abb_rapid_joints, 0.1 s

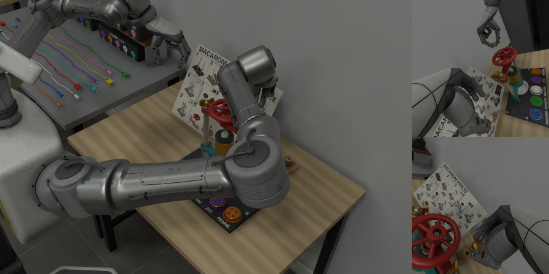R joints 99 78 -85 117 85 -55 42, 654 -239 1109, 0 0 -100, 92 40 0, 16, tips 15 32 134, 25 64 135, 6 63 136, -11 47 60. L joints 86 58 -52 122 85 -74 40, 580 60 1143, 0 -1 -100, -69 72 0, 46, tips 13 -19 134, 26 -82 135, 7 -82 135, -11 -43 71. Torso joints 664. Base. Camera -134 -847 1869, 52 53 -67, 73 -68 2
T_ROB_R: MoveAbsJ [99.1,78.4,-84.8,116.9,85.3,-55.2,42.1], vmax, fine, tool0;
T_ROB_R: g_MoveTo 15.7;
T_ROB_R: Set_thumb [15.5,31.6,133.7];
T_ROB_R: Set_index [25.4,63.8,135.2];
T_ROB_R: Set_middle [6.5,63.2,135.5];
T_ROB_R: Set_ring [-10.8,46.8,60.1];
T_ROB_L: MoveAbsJ [85.6,58.1,-52.3,122.3,85.4,-74.3,39.8], vmax, fine, tool0;
T_ROB_L: g_MoveTo 46.5;
T_ROB_L: Set_thumb [13.4,-19.2,134.3];
T_ROB_L: Set_index [26.0,-81.8,135.2];
T_ROB_L: Set_middle [6.7,-82.0,135.1];
T_ROB_L: Set_ring [-11.0,-43.2,70.9];
Set_torso [663.6];
Set_base [0.0,0.0,0.0];

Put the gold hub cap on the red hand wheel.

T_ROB_R: MoveAbsJ [104.7,75.6,-86.1,121.9,81.4,-61.0,58.1], vmax, fine, tool0;
T_ROB_R: g_MoveTo 1.0;
T_ROB_R: Set_thumb [16.5,51.5,127.8];
T_ROB_R: Set_index [23.4,53.1,131.3];
T_ROB_R: Set_middle [6.0,52.6,131.1];
T_ROB_R: Set_ring [-10.8,46.9,60.2];
T_ROB_L: MoveAbsJ [83.8,65.3,-51.5,127.2,84.4,-76.0,46.0], vmax, fine, tool0;
T_ROB_L: Set_thumb [13.8,-19.0,133.7];
T_ROB_L: Set_index [26.0,-81.8,135.1];
T_ROB_L: Set_middle [7.2,-82.4,135.1];
T_ROB_L: Set_ring [-11.1,-43.7,70.5];
Set_base [-0.1,-0.1,0.0];
